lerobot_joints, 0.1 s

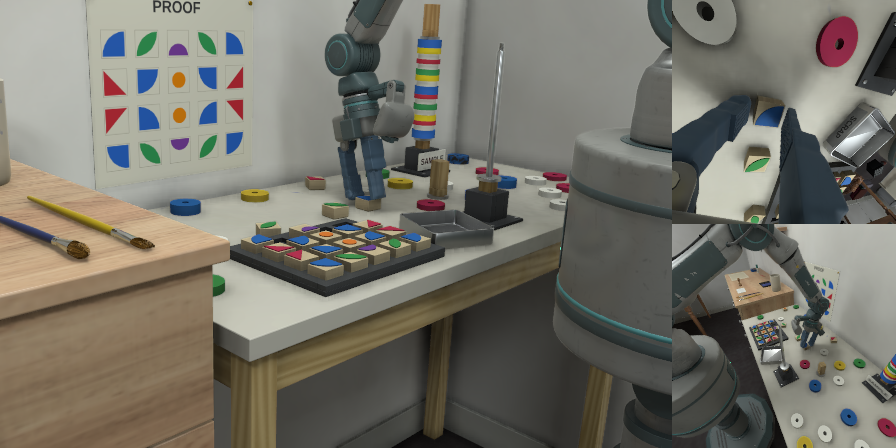R joints 10 57 89 0 51 -90, 559 -89 34, -29 5 -96, -94 16 30, 42. Torso joints 229. Base. Camera -150 1013 348, 56 -78 -28, -80 -59 4
{"j1.pos": 9.7, "j2.pos": 57.2, "j3.pos": 88.6, "j4.pos": 0.3, "j5.pos": 51.1, "j6.pos": -90.1, "grip.pos": 47, "t1.pos": 228.7, "forward.pos": 0.0, "left.pos": 0.0, "turn_left.pos": 0.0}

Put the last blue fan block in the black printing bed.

{"j1.pos": 9.7, "j2.pos": 57.5, "j3.pos": 88.8, "j4.pos": 0.3, "j5.pos": 50.5, "j6.pos": -90.1, "grip.pos": 47, "t1.pos": 228.7, "forward.pos": 0.1, "left.pos": -0.1, "turn_left.pos": 0.0}
